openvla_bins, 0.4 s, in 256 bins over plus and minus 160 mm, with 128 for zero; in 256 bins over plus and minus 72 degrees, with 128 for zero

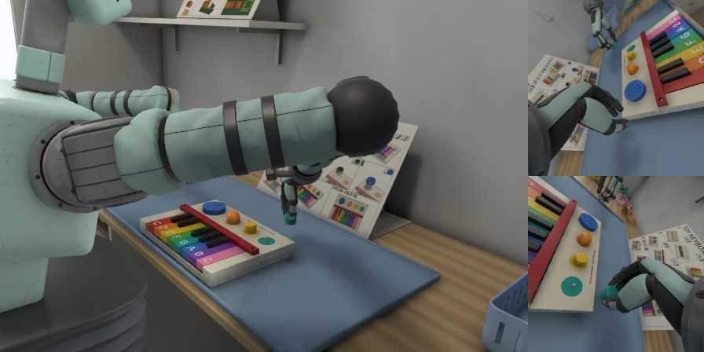R 55 80 954, -3 95 32, -16 -32 93, 19, tips 12 23 104, 18 54 105, 4 55 105. L -173 -1 1134, -4 95 32, -94 -14 32, 15, tips 12 -26 104, 18 -53 105, 3 -53 105. Base. Camera 474, 4 -95 -32

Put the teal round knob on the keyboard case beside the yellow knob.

93 144 120 128 127 128 12 128 128 128 128 128 128 128 128 128 116 123 142 128 128 128 46 128 128 128 128 128 128 128 128 128 128 128 128
